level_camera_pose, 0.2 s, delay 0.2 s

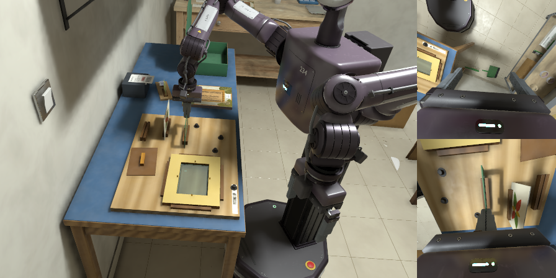R -42 756 1091, 0 100 1, -100 0 3, 1. L 246 562 456, 0 100 0, 32 0 -95, 110. Base. Camera 874, 4 63 78, 100 -6 0
R490689523500600501400500503001 L561641364500600500532500405110 B500500500

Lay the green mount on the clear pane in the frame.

R490677519496600501400496503000
